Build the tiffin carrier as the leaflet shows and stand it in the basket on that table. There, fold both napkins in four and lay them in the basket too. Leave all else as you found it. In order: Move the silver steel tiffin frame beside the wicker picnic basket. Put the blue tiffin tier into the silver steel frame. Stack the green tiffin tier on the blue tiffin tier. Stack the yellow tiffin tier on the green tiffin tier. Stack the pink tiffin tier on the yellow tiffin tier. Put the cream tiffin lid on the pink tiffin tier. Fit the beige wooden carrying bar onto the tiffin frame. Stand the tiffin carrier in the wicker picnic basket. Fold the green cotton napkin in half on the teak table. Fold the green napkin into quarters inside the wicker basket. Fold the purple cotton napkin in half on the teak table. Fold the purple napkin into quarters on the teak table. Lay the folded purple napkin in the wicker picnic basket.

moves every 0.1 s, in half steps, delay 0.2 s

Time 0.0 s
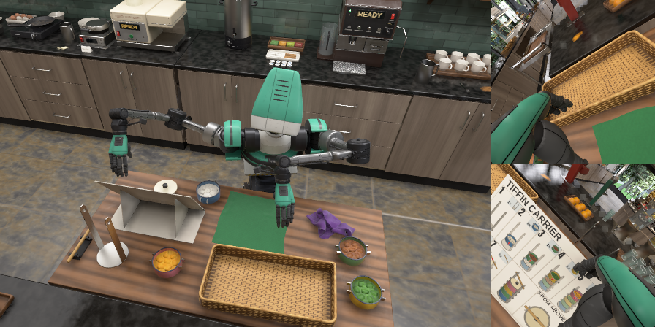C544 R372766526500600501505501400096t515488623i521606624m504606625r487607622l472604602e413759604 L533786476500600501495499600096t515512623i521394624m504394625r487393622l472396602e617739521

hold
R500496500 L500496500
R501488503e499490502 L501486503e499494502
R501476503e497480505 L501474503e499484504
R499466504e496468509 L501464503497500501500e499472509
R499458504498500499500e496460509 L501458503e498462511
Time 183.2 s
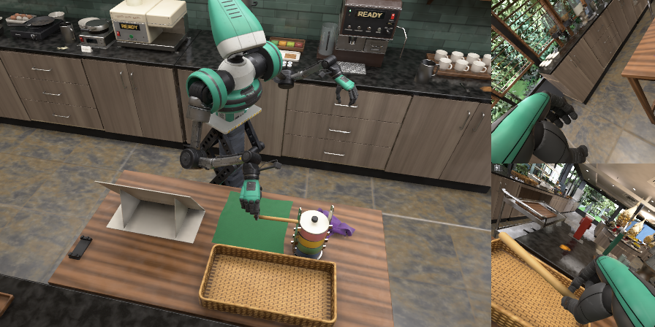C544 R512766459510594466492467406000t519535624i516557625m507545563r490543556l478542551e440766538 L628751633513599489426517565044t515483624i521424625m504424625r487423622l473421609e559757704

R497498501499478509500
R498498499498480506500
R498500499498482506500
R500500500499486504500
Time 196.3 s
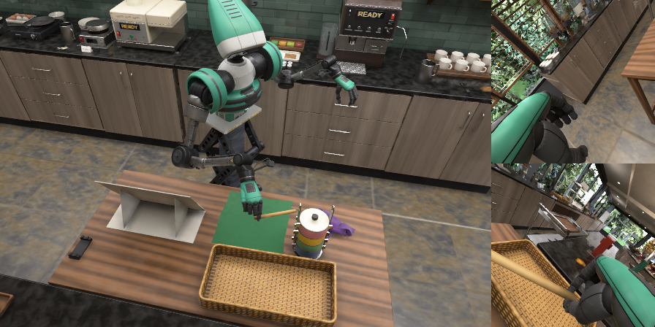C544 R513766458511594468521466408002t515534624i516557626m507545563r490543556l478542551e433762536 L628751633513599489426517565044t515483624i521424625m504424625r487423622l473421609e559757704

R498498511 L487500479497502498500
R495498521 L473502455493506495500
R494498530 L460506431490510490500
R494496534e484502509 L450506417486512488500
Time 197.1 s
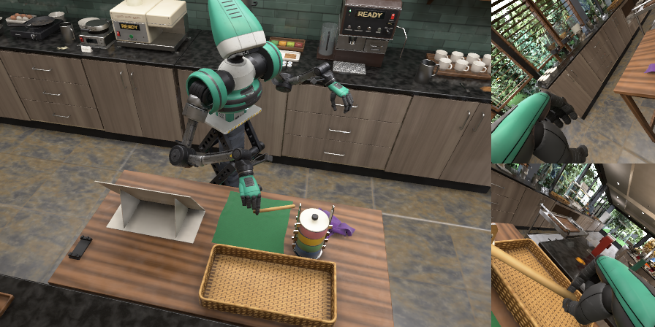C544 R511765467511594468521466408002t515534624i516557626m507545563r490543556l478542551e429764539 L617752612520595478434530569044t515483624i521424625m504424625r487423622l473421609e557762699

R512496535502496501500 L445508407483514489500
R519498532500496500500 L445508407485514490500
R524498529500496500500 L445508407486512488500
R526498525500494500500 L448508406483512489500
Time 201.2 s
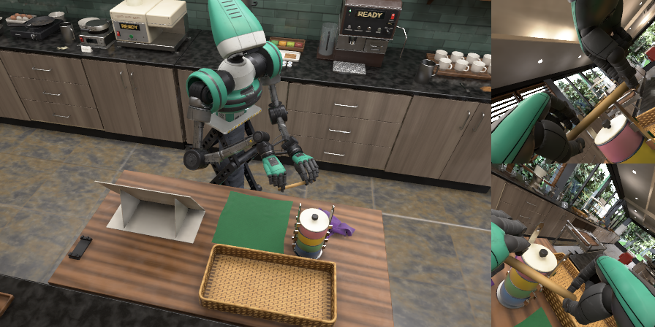C544 R537763493516594471537467413002t515534624i516557626m507545563r490543556l478542551e445768539 L564766503529557423490581557018t515469625i521437626m504435625r487435622l473433609e544774638

Lt500495500i500506500m500505500r500505500l500504500
Lt500499499i500502499m500506499r500505500l500504500
Li500501499m500506500r500505500l500504500
Lm500505500r500505500l500504500
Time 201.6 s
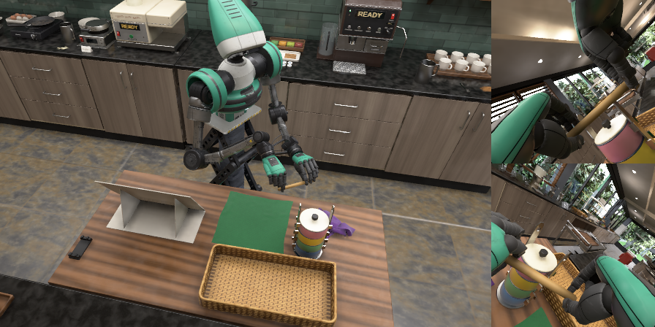C544 R537763493516594471537467413002t516534624i516557626m507545563r490543556l478542551e445768539 L564766503529557423490581557009t515466625i521441627m504442626r487441622l473438609e544774638

Lt500492498i500505499m500500499r500506500l500507500
Lt502480494i499511497m500502498r500504500
Lt503471488i499516493m500504496
Lt503475488i499515493m500506497
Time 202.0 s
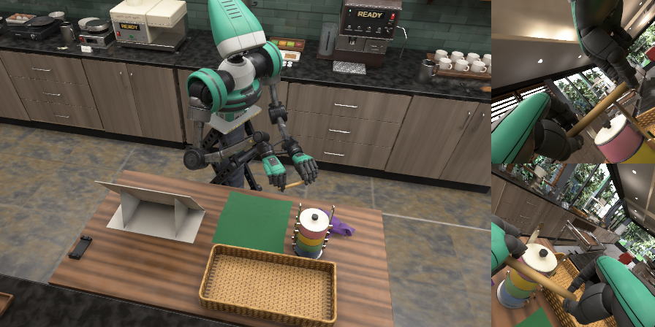C544 R537763493516594471537467413002t515534624i516557626m507545563r490543556l478542551e445768539 L563766503529557423490581557003t515463624i521444625m504446625r487448622l472445609e544774638

Lt503478489
hold
Lr500501500l500501500
Li497515494
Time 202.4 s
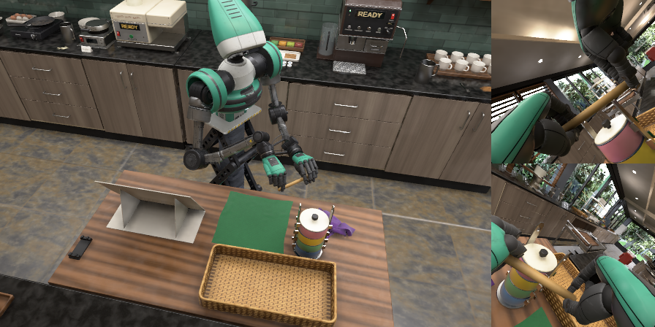C544 R537763493516594471537467413002t515534624i516557626m507545563r490543556l478542551e445768539 L564766503529557423490581557000t515452621i523446625m504448623r487449622l473447609e544774638

Lm501504499
Lt502486493i498512495m500503499
Lt501495498i501506498m500501499
Lt501501500i503501499m500499499r500499500l500499500
Lt501501500i501499499m500498500r500498500l500498500
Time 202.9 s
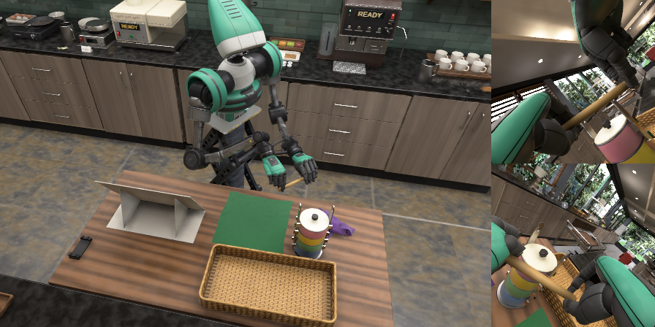C544 R537763493517594471537467413002t515534624i516557626m507545563r490543556l478542551e445768539 L563766503529557423490581557000t515453621i520445625m504449623r487450622l473448609e544774637

Lt500502500i501499499m500498500r500497500l500497500
Lt500502500i500498500m500497500r500496500l500497500
Lt500507501i501495500m500493500r500492500l500493500
Lt500516503i500489501m500487502r500487500l498486500
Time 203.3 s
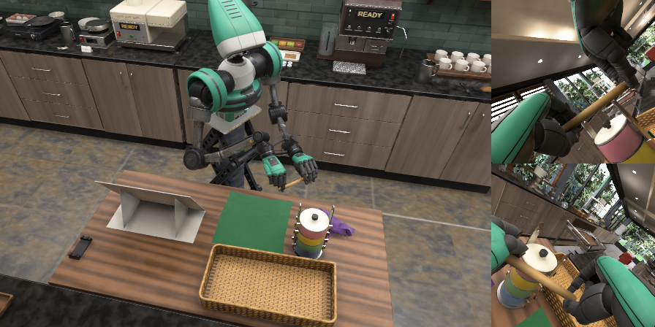C544 R537763493517594471537467413002t515534624i516557626m507545563r490543556l478542551e445768539 L563766503529557423490581557000t515455621i522443625m504446623r487447622l473445609e544774638

Lt500519503i499487501m500486502r500483500l499487501
Lt500515502m500489502l500490501
Lt500509501l501493500
hold
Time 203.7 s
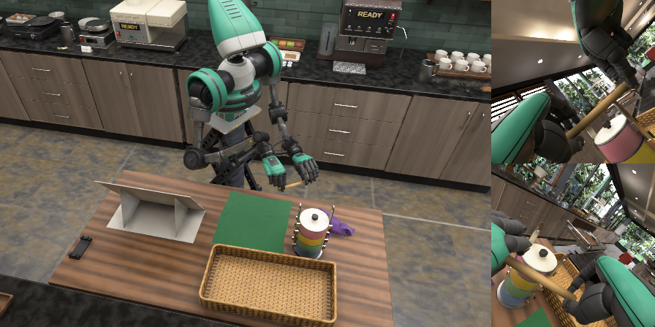C544 R537763493516594471537467413002t515534624i516557626m507545563r490543556l478542551e445768539 L563766503529557423490581557027t515473624i522430626m504431625r487430622l472431610e544774638

hold
Lt500501500
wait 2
L497496508t500498500i500502500m500502500r500505500l500505500
L495494511t500492499i499506499
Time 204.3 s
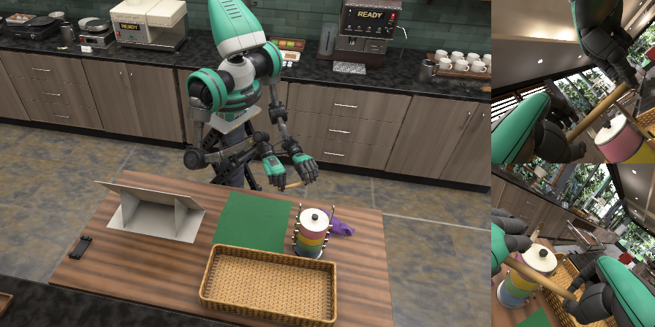C544 R537763493516594471537467413002t515534624i516557626m507545563r490543556l478542551e445768539 L564766503529557423490581557033t515477624i521429626m504429625r487428622l473426609e544774638

L496494509t500498500i500504500m500502500r500502500l500502500
Lt500495499i500504499m500502499r500502500l500501500
Lt501486496i500508498m500505498r500501500
Lt500499500i500502500m500501500
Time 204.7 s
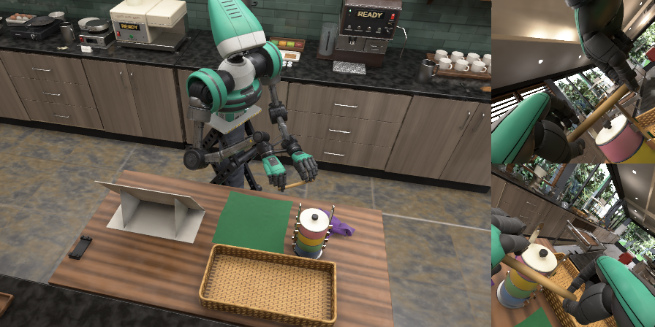C544 R537763493516594471537467413002t515534624i516557626m507545563r490543556l478542551e445768539 L563765505529557423490581557025t515473624i521434625m504431625r487432622l473430609e544774639

Lt500495499i500503499m500501500r500505500l500505500
Lt499508502i500496501m500502501r500505500
Lm500504501r500505500l500505500
Lr500505500l500505500
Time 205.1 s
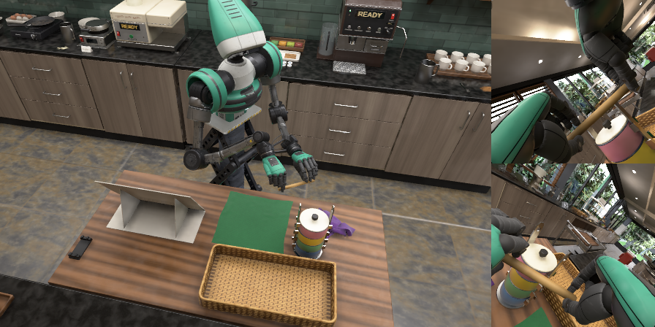C544 R537763493516594471537467413002t516534624i516557626m507545563r490543556l478542551e445768539 L563766505529557423490581557016t515467623i521437624m504434625r487436622l473434609e544774639

Lm500505500r500505500l500505500
Lm500506499r500505500l500505500
Lm500506500r500506500l500505500
Lm500505500r500506500l500505500
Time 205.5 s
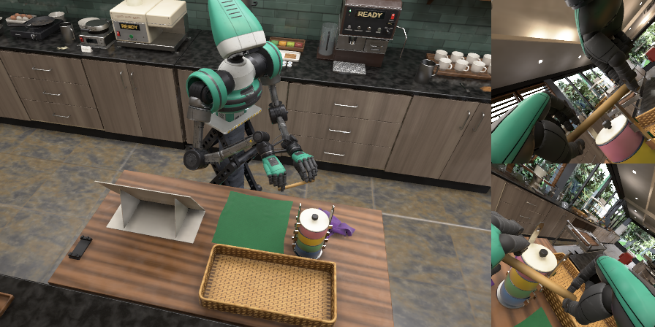C544 R537763493516594471537467413002t516534624i516557626m507545563r490543556l478542551e445768539 L563765505529557423490581557020t515473624i521434625m504440625r487442622l473440609e544774639

Lm500505500r500505500l500505500
Lm500505500l500504500
Lt500498500m500501500r500497500l500499500
Lt501489498i500505499m500501499r500497500l500497500
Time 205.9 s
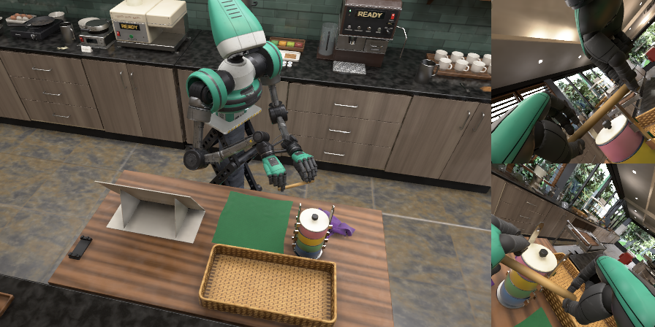C544 R537763493516594471537467413002t515534624i516557626m507545563r490543556l478542551e445768539 L563765505529557423490581557017t515473624i521434625m504446625r487449622l473446609e544774639

Lt500497500i500502500m500503500r500501500l500501500
Lt500495500i500504500m500503500
Lt500498501i500503500
Lt500496501i500504500
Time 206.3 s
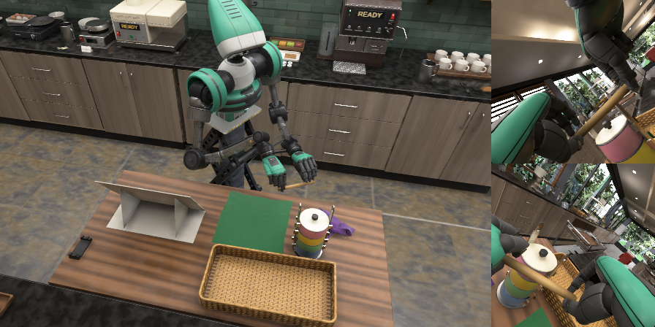C544 R537763493516594471537467413002t516534624i516557626m507545563r490543556l478542551e445768539 L563765505529557423490581557009t515468624i521437625m504449625r487448622l473446609e544774639

Lt500496500i500504500
Lt500494500i500504500
Lt500494500i500504500
Lt500495500i500504500
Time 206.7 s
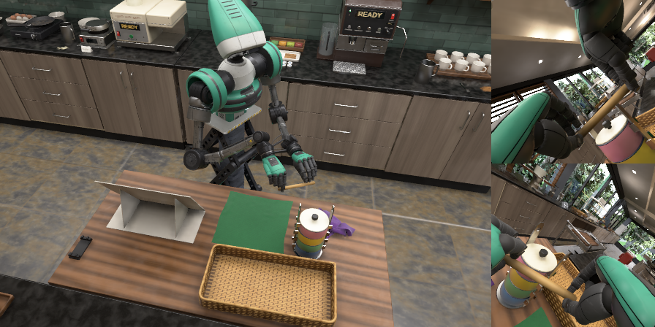C544 R537763493516594471537467413002t516534624i516557626m507545563r490543556l478542551e445768539 L563765505529557423490581557002t515463624i521442625m504449625r487449622l473447609e544774639

Lt500496500i500504500
Li500505500
Lt500497499i500502500m500501500
Lt501488496i499505498m500503499
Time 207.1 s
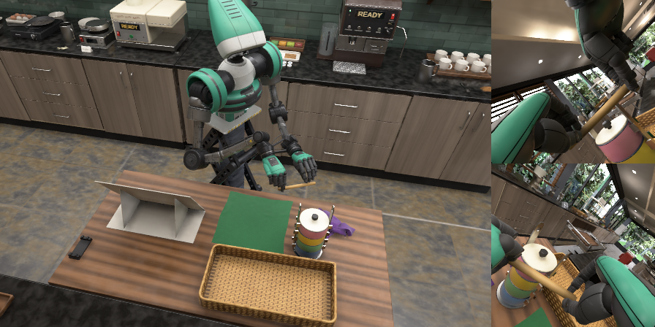C544 R537763493516594471537467413002t516534624i516557626m507545563r490543556l478542551e445768539 L563765505529557423490581557000t515458625i521446626m504449625r487449622l473447609e544774639

Lt502480491i499509495m501505497
Lt503477490i499511495m501506497
hold
hold
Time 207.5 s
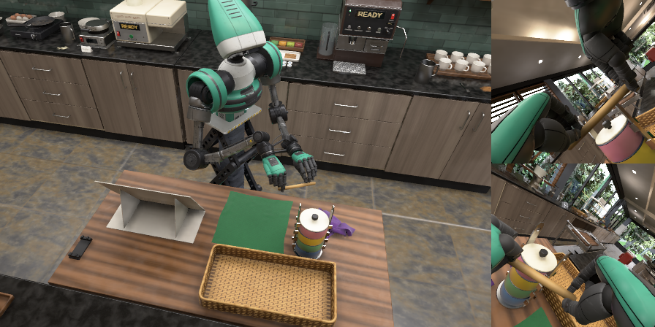C544 R537763493516594471537467413002t516534624i516557626m507545563r490543556l478542551e445768539 L563765505529557423490581557000t515454623i521446625m505450625r487449622l473447609e544774639

R485504490
R471510478
R462510474498506499500
R459508475499510497500
R463506480499514497500
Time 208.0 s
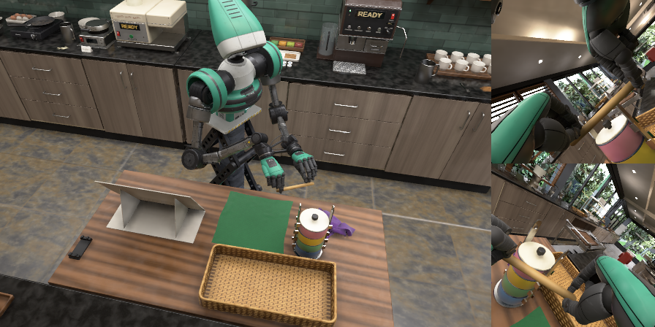C544 R533764490516594471536467413002t516534624i516557626m507545563r490543556l478542551e441767540 L563766505529557423490581557000t515453623i521446625m505450625r487449622l473447609e544774639

R466504482499516497500
R469502486501518496500
R469502486501516496500
R469502486499516497500 Lt502485493i499511496m500505497
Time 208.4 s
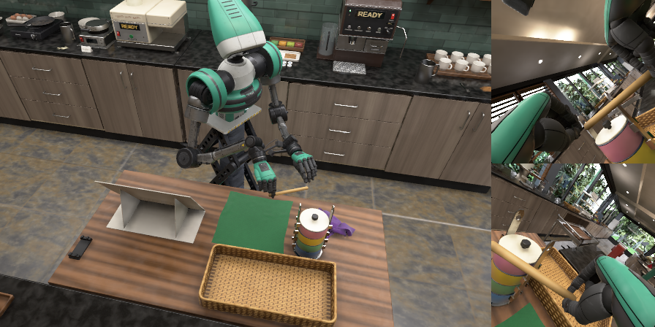C544 R526765486516594469526466410002t516534624i516557626m507545563r490543556l478542551e437768542 L563765505529557423490581557000t515453623i521446625m505450625r487449622l473447609e544774639

R468500483499516497500e488498504 Lt501494497i500505498m500502499
R468502483502516497500e489498502 Lt500501500i500502500m499500500
R467502485501516498500
R467502485499518497500 Lt500499499
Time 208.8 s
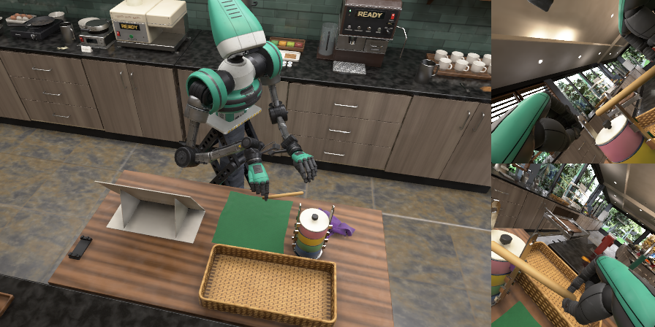C544 R519766483515593468515465407002t516534624i516557626m507545563r490543556l478542551e434768543 L563765505529557423490581557000t515454623i522446625m504450625r487449622l473447609e544774639

R468500483499518497500
R471502475499516497500 Lm501501500
R473502469499514497500 Li500501499
R480502465499510497500
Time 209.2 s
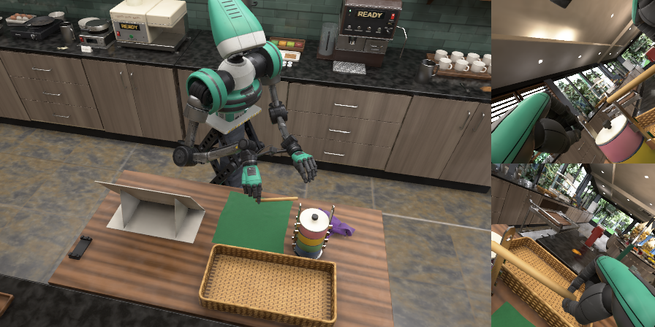C544 R512766479513593466503466406002t516534624i516557626m507545563r490543556l478542551e433768545 L563765505529557423490581557000t515456623i522446626m503450625r487449622l473447609e544774639

R489500463t501516495i503484493 Li500501499m500501499
R495498475
hold
Li499502500
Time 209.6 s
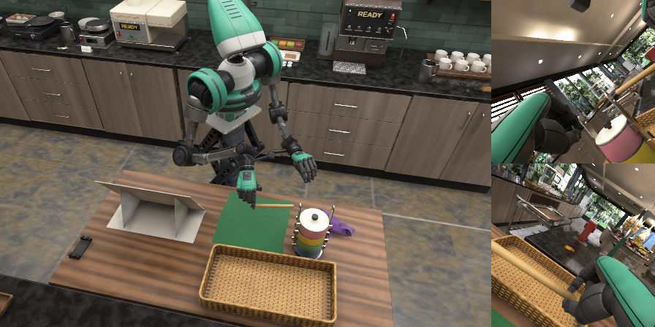C544 R509767471512593465497466406002t516534624i516557625m507545563r490543556l478542551e433768544 L563765505529557423490581557000t515456623i522446625m504450625r487449622l473447609e544774639

hold
Lt500497500
Li500502499
R502500501 Li500502499
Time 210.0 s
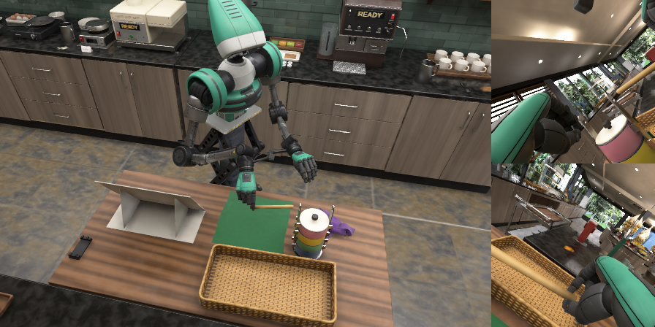C544 R509767471512593465497465406002t515533624i516556625m507545563r490543556l478542551e433768544 L563765505529557423490581557000t515456624i521446626m504450625r487449622l473447609e544774639

R504500501500502500500
R509498501501502503500
R513498502501504503500
R516498501501504503500
R516498501501504506500 Lt500497499i500503499
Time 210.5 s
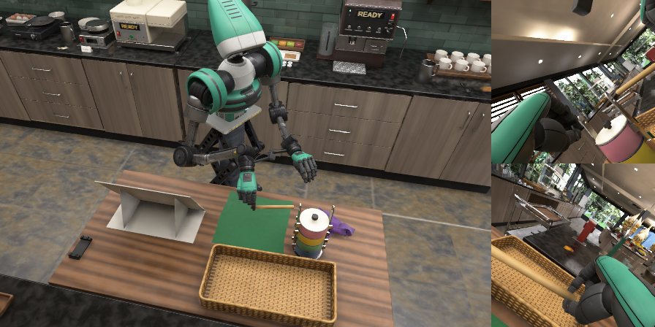C544 R510767471511593465496465406002t515533624i516556625m507545563r490543556l478542551e435768543 L563765505529557423490581557000t515456624i521446626m504450625r487449622l473447609e544774639

R514498500
R512500501501502503500
R506500502
hold
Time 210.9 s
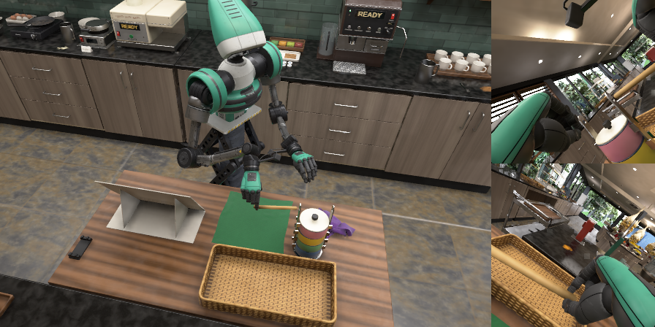C544 R513766471507594465495466406002t515533624i516556625m507545563r490543556l478542551e439768541 L563766505529557423490581557000t515456624i522446626m504450625r487449622l473447609e544774639

hold
hold
R503498499
R507498497
R508500498
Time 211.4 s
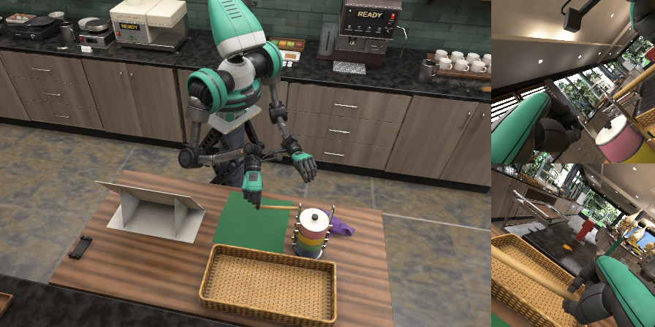C544 R513766472507594465494466406002t515533624i516556625m507545563r490543556l478542551e440768541 L563765505529557423490581557000t515456624i522446626m504450625r487449622l473447609e544774639

R507500500
R506500499
R506500499
Ri503485495
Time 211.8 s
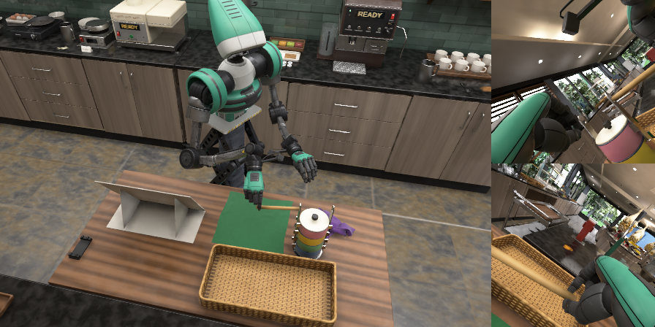C544 R515766471507594465494466406002t515533624i516556625m507545563r490543556l478542551e441768540 L563766505529557423490581557000t515456624i522446626m504450625r487449622l473447609e544774639

hold
hold
R504498501
R510498500
